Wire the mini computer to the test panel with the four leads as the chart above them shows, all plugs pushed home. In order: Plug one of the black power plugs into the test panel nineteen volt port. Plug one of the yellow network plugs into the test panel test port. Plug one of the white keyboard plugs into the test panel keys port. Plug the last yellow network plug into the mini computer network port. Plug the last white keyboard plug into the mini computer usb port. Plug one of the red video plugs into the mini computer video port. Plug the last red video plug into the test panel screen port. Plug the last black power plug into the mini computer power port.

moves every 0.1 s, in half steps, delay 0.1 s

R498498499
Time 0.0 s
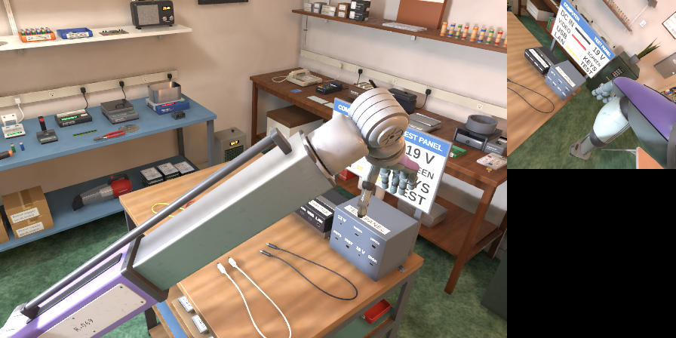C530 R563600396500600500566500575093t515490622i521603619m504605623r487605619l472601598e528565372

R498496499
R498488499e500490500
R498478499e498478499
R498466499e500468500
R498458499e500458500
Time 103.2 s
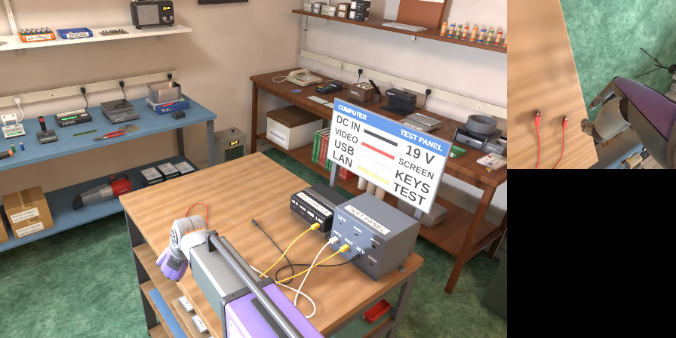C530 R464684440494560579444564447006t515530621i515566623m506536587r492531579l482532571e495631396

R621512568456488549500
R620512565456488549500r500500499
R611518561460490544500
R597526553465492537500
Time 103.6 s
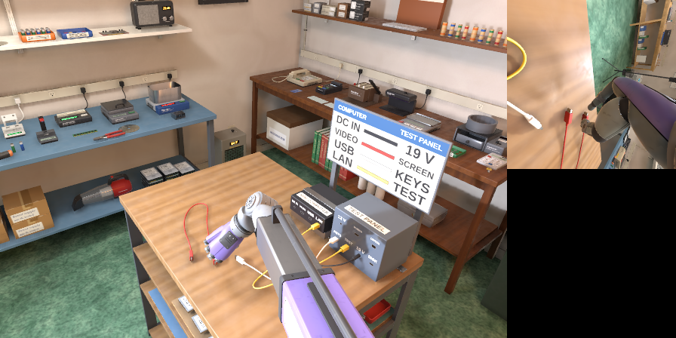C530 R487686452466574558434525429006t515530622i515566623m506536587r491531579l482532571e527638423

R573532539473494528500
R549530527483494521500
R525526513491496511500
R509520504
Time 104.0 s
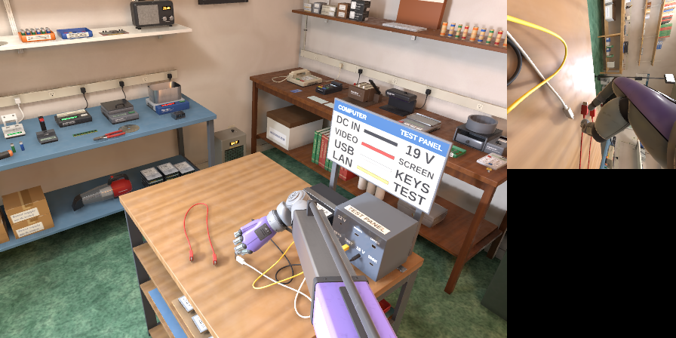C530 R499692459449574544435501424006t515530622i515566623m506536587r491531579l482532571e542648436

hold
hold
R501498498
hold
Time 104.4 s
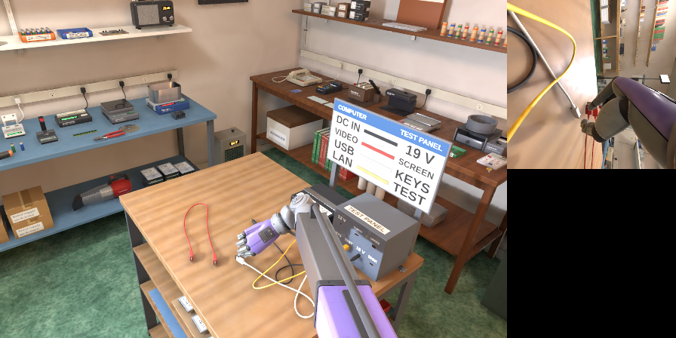C530 R499695459449574543435500424006t515530622i515566623m506536587r491531579l482532571e542650436

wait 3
R499498497
hold
R499498497
hold
hold
R499504497500502500500
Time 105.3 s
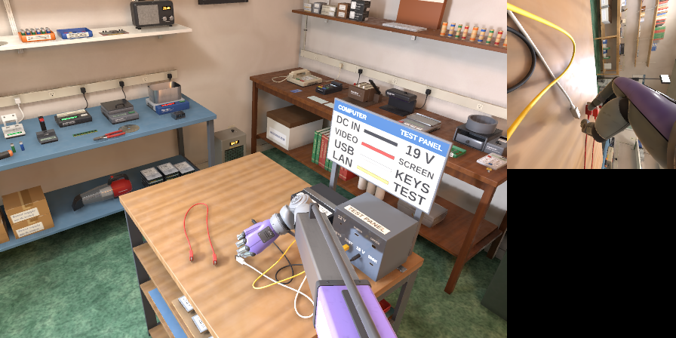C530 R499695459449574543435500424006t515530622i515566623m506536587r491531579l482532571e542650436

R495510496500504500500
R493512495500504500500
R493510495500504500500
R497506497
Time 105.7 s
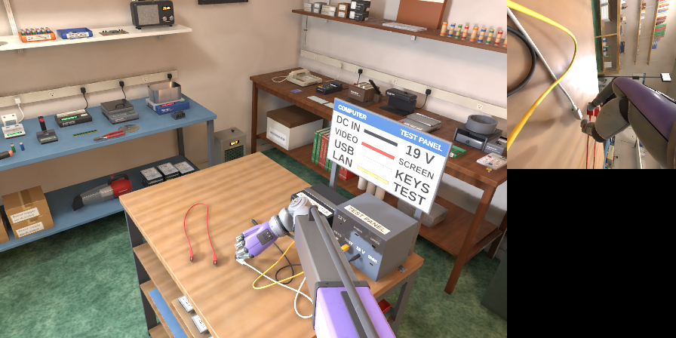C530 R498697459450575544433500425006t515530622i515566623m506536587r491531579l482532571e541652435

hold
hold
hold
R503504499502502501500
R503512497503504499500
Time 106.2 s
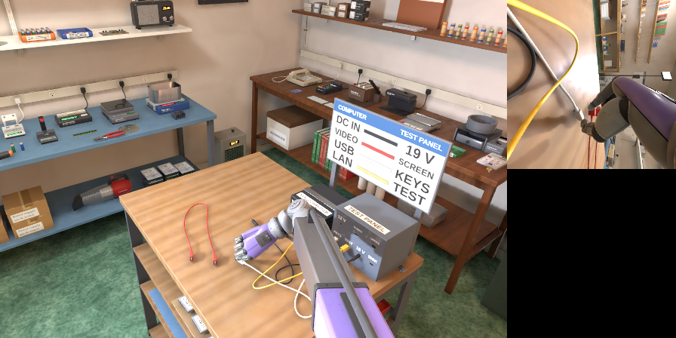C530 R498698459450575545433500426006t515530622i515566623m506536587r491531579l482532571e541653434

R503520497
R501524498
R501520498
R501512498
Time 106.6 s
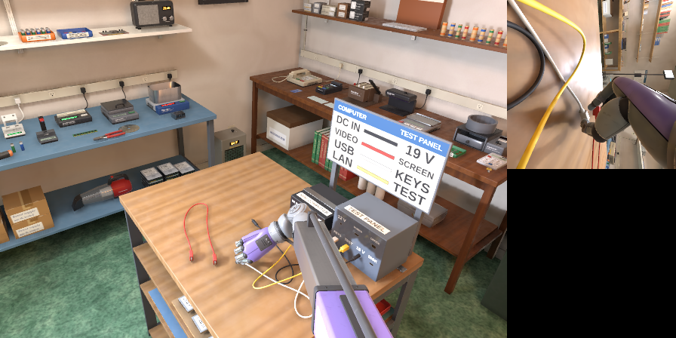C530 R498702459452574546432501427006t515530622i515566623m506536587r491531579l482532571e541656433

hold
hold
hold
Rt500502501i500496500
Rt500504500i500495499
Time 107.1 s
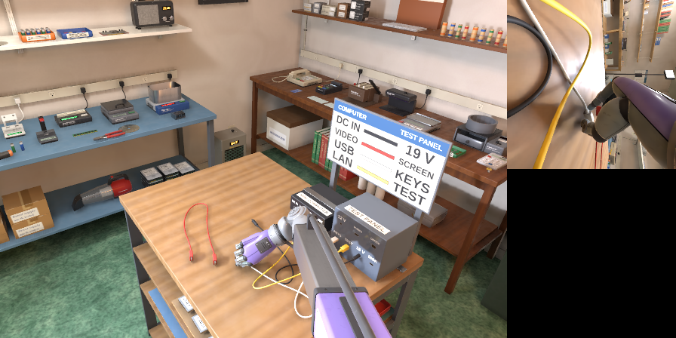C530 R498703459452574546432501427005t514530622i515565623m506536587r491531579l482532571e541657433

Ri501495499
Rt501505500i501496499
Rt501504500i500502500
Rt501504500i499504501
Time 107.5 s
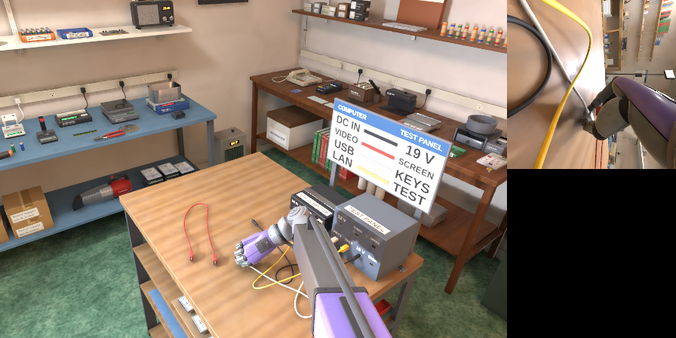C530 R498703459452574546432501427000t514534622i516559621m506536587r491531579l482532571e541657433

Rt501505500i499505501
Rt501505500
Rt501505500i500499500
Rt501505500i501496500
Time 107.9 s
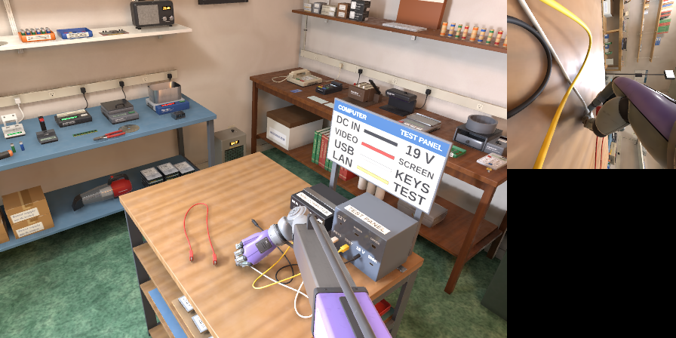C530 R498703459452574546432501427000t514538622i515564623m506536587r491531579l482532571e541657433

Rt501506499i501495499
Rt501506499i501495499
hold
Rt502508497i500496499m500499498r500500498l500500499
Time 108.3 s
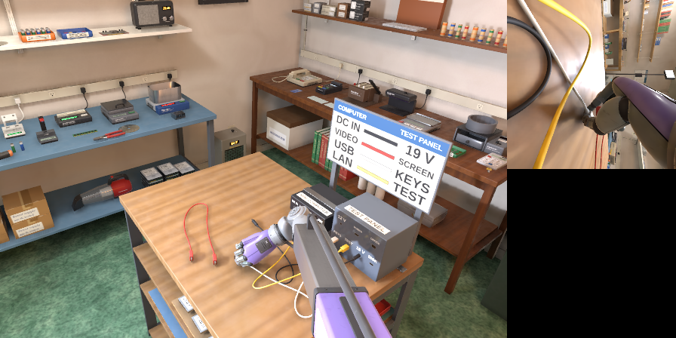C530 R498703459452574546432501427000t514539623i516560622m506537588r491531579l482532571e541657433

Rt502515493i501489497m501498496r500499496l501500497
Rt503520490i502484495m501498496l502499496
Rt502514494i501489497m501498496r500499496l502500496
Rt502508497i501495499m500498496r500499496l502500496
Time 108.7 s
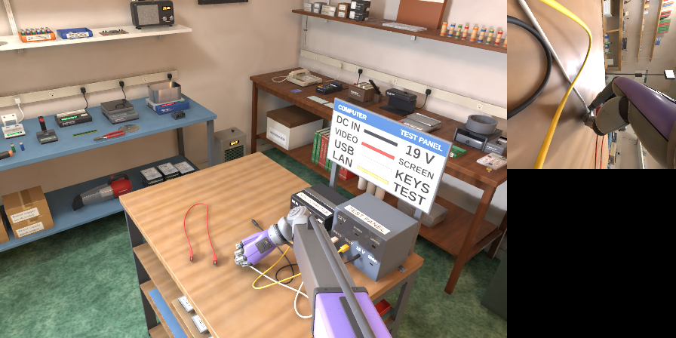C530 R498703459452574546432501427000t514540622i516559622m506536586r491531575l483531567e541657433

Rm500498496r500499496l501499496
Rt501508497m500498496r500499496l501499496
Ri501494498m500498496r500499496l501499496
Rt501510496i501492498m500498496r500499496
R501492498t502512495i502489497m500498496r500499496l500500498
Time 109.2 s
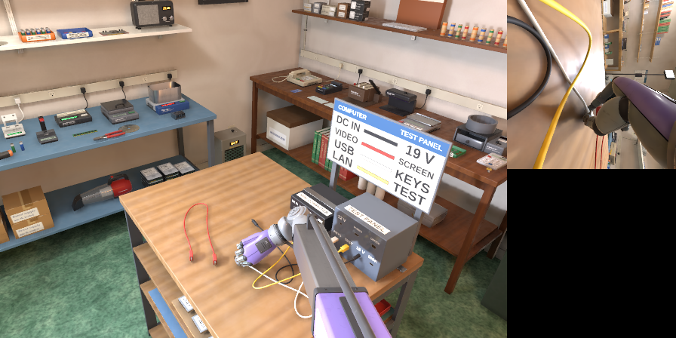C530 R498703459452574546432501427000t514540622i516560622m506536584r492529570l484530561e541657433

R501482498t502513495m500498496r500499496l500500498
R501464498m501498496r500500496
R502450501i501489497m501499496r500500496l500501498
R503440499m501499496
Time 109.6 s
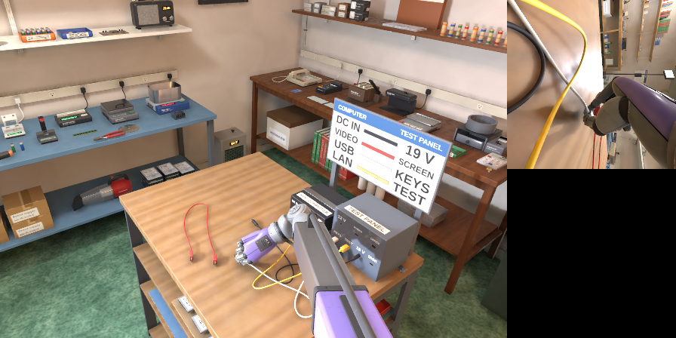C530 R498699459452574546432501427000t515540622i517560622m506535581r492528567l483530558e541652433

R501440498m500499496r500500497
R501450498m500499496
R500464500m500499496
R500480500
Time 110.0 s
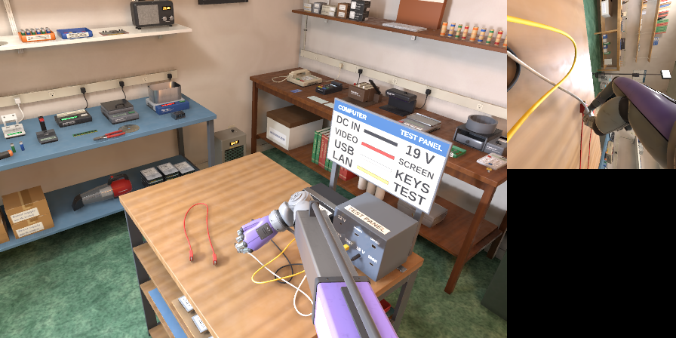C530 R498689459452574546432501427000t515540622i516560622m507534578r492528565l483531556e541645433

Rm500499496r500501498
R501498498
Rm500499496
Rm500499496
hold
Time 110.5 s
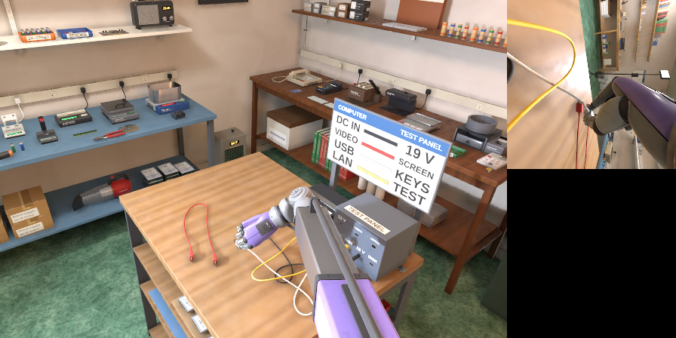C530 R498687459452574546432501427000t514541622i516560622m507533572r492529564l483531556e541643433

hold
hold
B501503498
B502511492
B505522482
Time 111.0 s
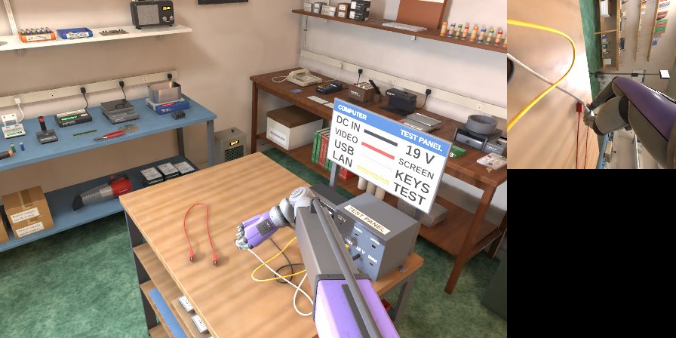C530 R499687459452574547431500428000t514541622i516560622m507533571r492529564l483531556e540643433

B508534473
Rt502511496m500500499l501500501 B510545465
B512552458
B514559453
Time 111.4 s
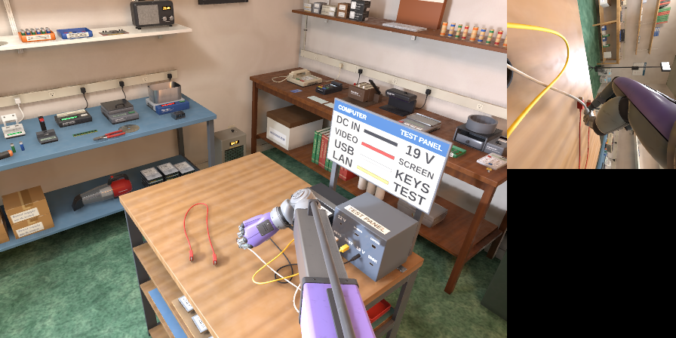C530 R500687460457574551424501435000t514541622i516560622m507533570r492529564l483531556e539643429

B515561451
B516563449
B516562451
B514558454
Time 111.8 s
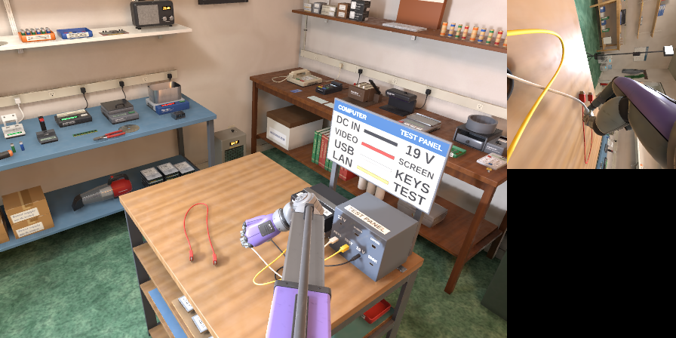C530 R502687461465574557415501447000t514540622i516560622m507533570r492529564l483531556e537643425

B512551459
B510542466
B507532474
B504520484
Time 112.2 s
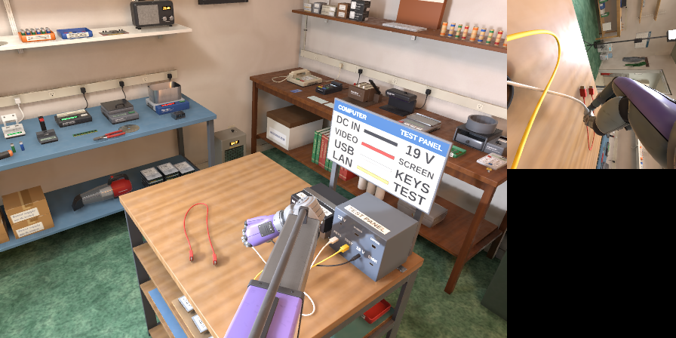C530 R504687462471574560410501456000t514540622i516560622m507533570r492529564l483531556e535643423

B502510492
B504508494
B508515488
B515526479
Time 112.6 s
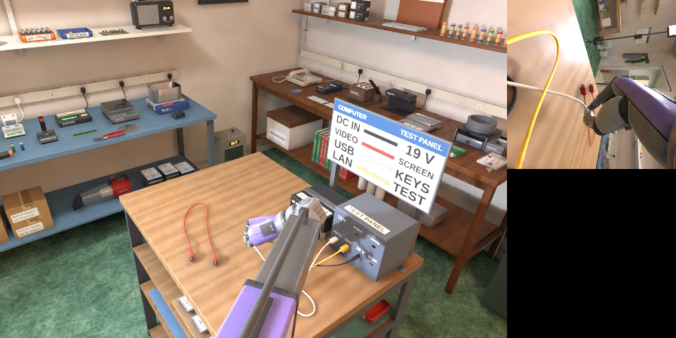C530 R505687462473574561409500459000t514540622i516560622m507533570r492529564l483531556e534643422

B521536470
B525544464
B528550459
B531554455
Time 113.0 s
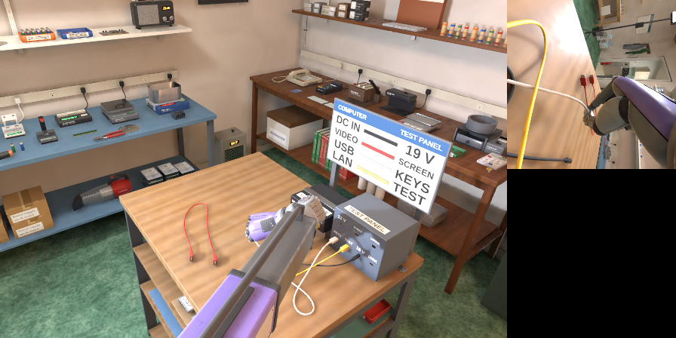C530 R507687468478574563406501467000t514540622i516560622m507533570r492529564l483531556e532643425

B532555454
B532555454
B530551458
B526544463
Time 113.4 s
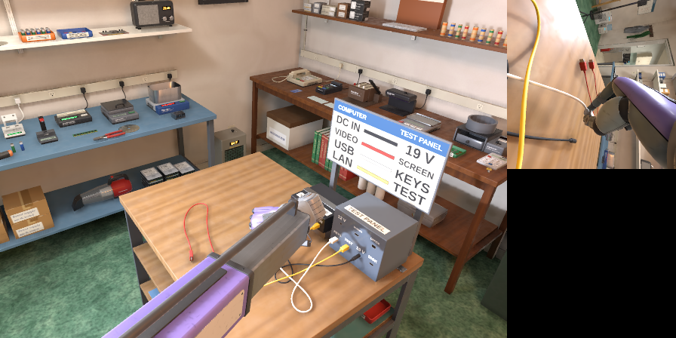C530 R510687476487574566402501480000t514540622i516560622m507533570r492529564l483531556e530643429

B521537469
B515528477
B509517486
B504507494
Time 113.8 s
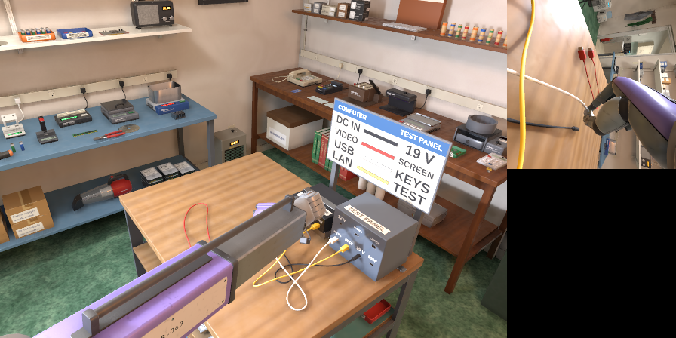C530 R513687481493574566401501489000t514540622i516560622m507533570r492529564l483531556e529643433

B506508493
B512517485
R497500503500500500500 B520528476
B527536469
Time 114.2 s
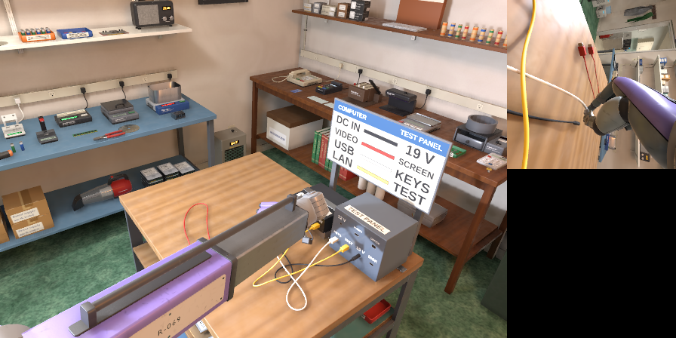C530 R516687482495574567400501492000t514540622i516560622m507533570r492529564l483531556e530643434

B533543462
R499500502 B537548458
B538550456
B537548457
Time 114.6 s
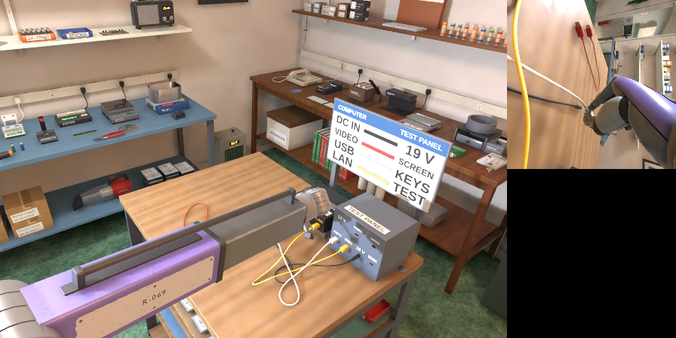C530 R523687492504574567400501505000t514540622i516560622m507533570r492529564l483531556e531643443

B535545460
B530540465
B523531472
Rt502511496i502488497 B516522480
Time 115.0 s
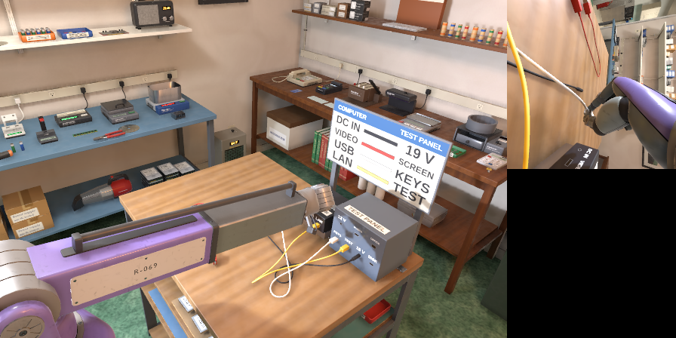C530 R530687498511574566401501516000t514540622i516560622m507533570r492529564l483531556e533643448

B508511490
hold
hold
hold
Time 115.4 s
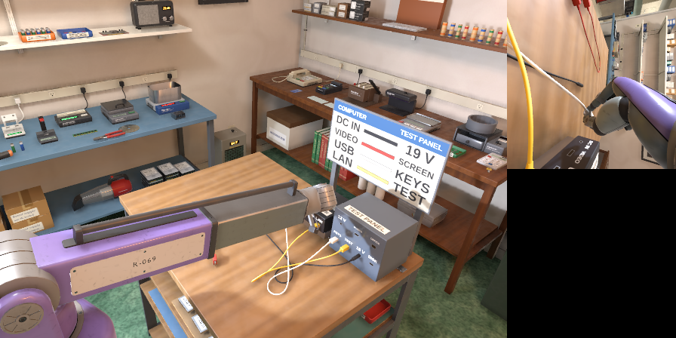C530 R532687499512574566402501518000t514539622i517558622m507533570r492529564l483531556e534643449

hold
R499498497498502495500
R496496494494504489500
R493496491488508482500
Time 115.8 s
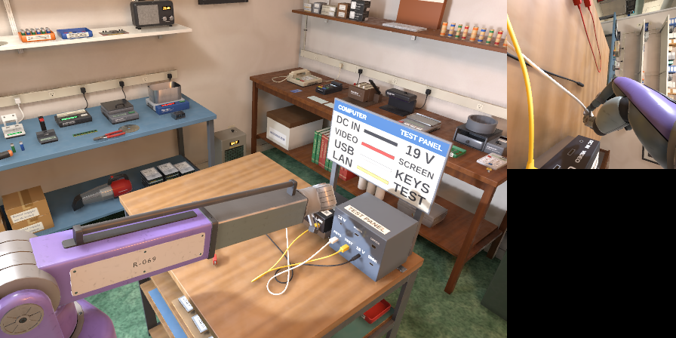C530 R532687499514575565402503518000t514539622i517558622m507533570r492529564l483531556e533643449

R489494489485514474500
R486494486480518466500t503514494i501489496
R485494483476520460500t503517493i501486496
R486496481473520456500t503519491i502482494
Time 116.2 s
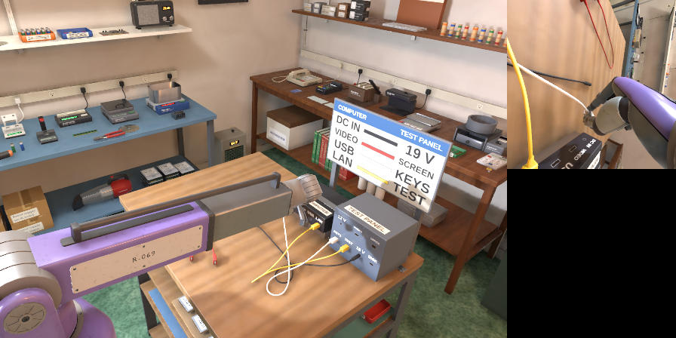C530 R531687496538577552408528527000t514540622i516559622m507533570r492529564l483531556e518635449

R486496481473522454500t504521490i504479492
R488496482473522454500t504524488i504477491
R489496485473522454500t505527486i505475490
R493500486473522454500
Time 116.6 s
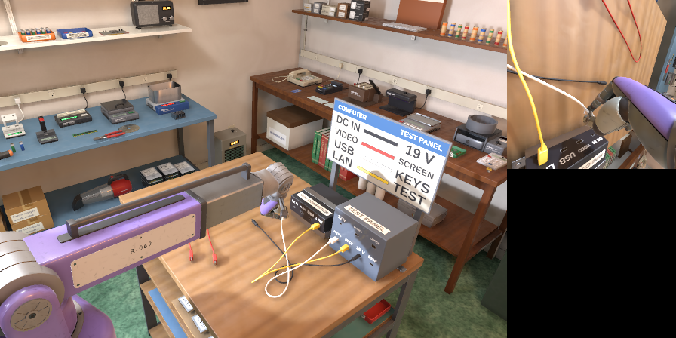C530 R530686492566568531425559531000t514540622i517558621m507533570r492529564l483531556e500631453

R496504490472522454500
R503508493472522454500
R509508495472522454500
R512510496473522454500
